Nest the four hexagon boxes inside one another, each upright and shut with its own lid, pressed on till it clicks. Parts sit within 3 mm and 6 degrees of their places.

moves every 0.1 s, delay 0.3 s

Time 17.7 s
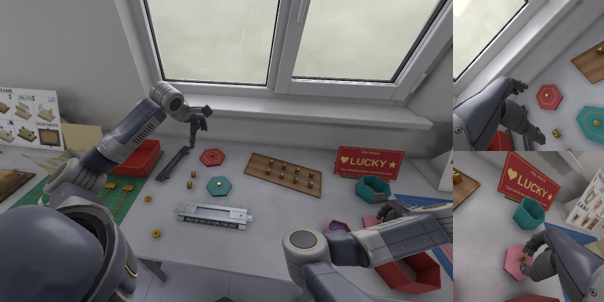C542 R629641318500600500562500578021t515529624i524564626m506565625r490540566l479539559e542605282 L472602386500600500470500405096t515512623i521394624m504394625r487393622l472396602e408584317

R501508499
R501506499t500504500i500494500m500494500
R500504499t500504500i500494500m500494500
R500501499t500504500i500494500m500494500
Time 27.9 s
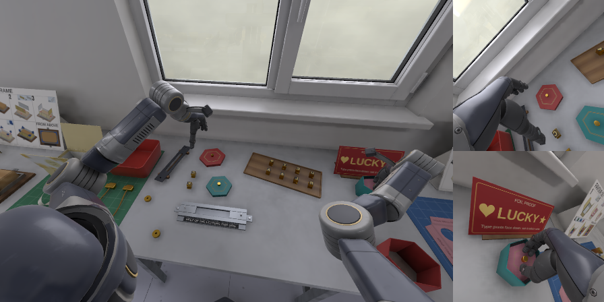C542 R644634352501600503573497568024t515526624i524565626m506565626r490541560l478540555e561590289 L472602386500600500470500405096t515512623i521394624m504394625r487393622l472396602e408584317

R500498499
R495492499500499500500l501499501
R488486499500498500500
R473488500500495500500
R459495501500493500500l500499501
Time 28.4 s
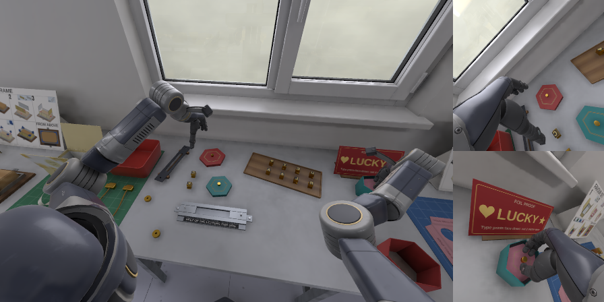C542 R644633352501600503573497568021t515528624i524564625m506565625r490540566l478541558e561590289 L472602386500600500470500405096t515512623i521394624m504394625r487393622l472396602e408584317

R451500502499492500500
R449502502499490500500e465508494
R449502502500489501500e466506493
R449502502500489501500e468508490
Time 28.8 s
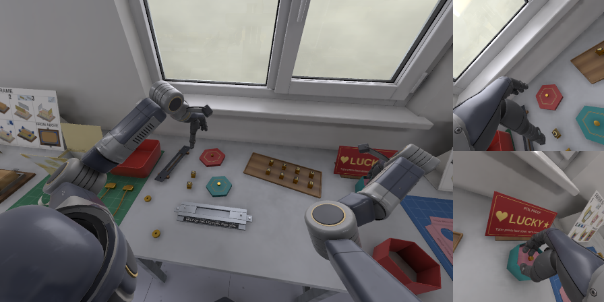C542 R632629353501600504568497573022t515528624i524564625m506565625r490540566l479539559e551592290 L472602386500600500470500405096t515512623i521394624m504394625r487393622l472396602e408584317

R449503502499488500500e471509488
R449503502499487500500e473508487
R449503501500487500500e474507487
R449502502500487501500
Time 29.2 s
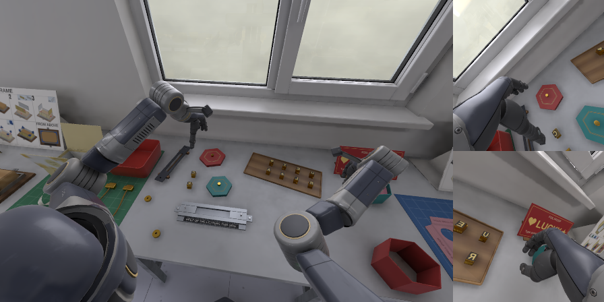C542 R610630355501600503556497583022t515528624i524564625m506565625r490540566l478539560e536596286 L472602386500600500470500405096t515512623i521394624m504394625r487393622l472396602e408584317

R449502502499486501500
R449502502499486500500
R449502502500486500500e481504486
R449502502500486500500e482501487
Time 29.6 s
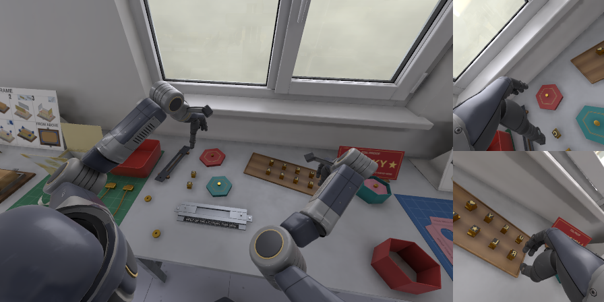C542 R587631356500600503539497592022t515528624i524564625m506565625r490540566l478539560e524599279 L472602386500600500470500405096t515512623i521394624m504394625r487393622l472396602e408584317

R448502502499486501500e484501488
R448502502499486501500e486502488
R449503502500486500500e487501489
R449502502500486500500e488500489
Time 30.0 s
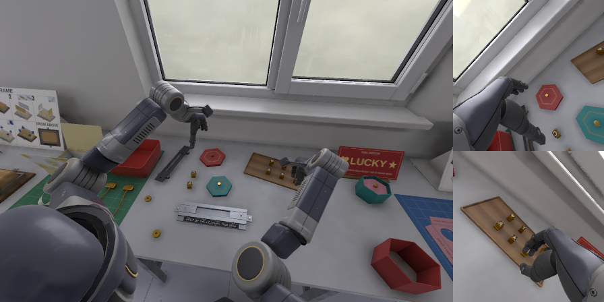C542 R564633358500600502518498598022t515528624i524564625m506565625r490540566l478539560e515602273 L472602386500600500470500405096t515512623i521394624m504394625r487393622l472396602e408584317

R449502502500487500500e489499491
R449502502500487500500e490498492
R449502502500488500500e491497493
R449502502500488501500e492496495
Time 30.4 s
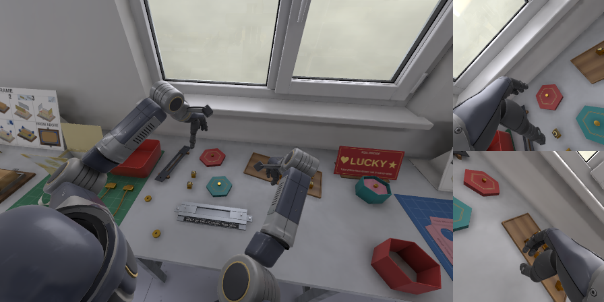C542 R541634359500600501496499600022t515528624i524564625m506565625r490540566l478539560e509602267 L472602386500600500470500405096t515512623i521394624m504394625r487393622l472396602e408584317

R449502501500489501500e492495496
R449502502500490500500
R450503502500491500500
R455505501500492500500
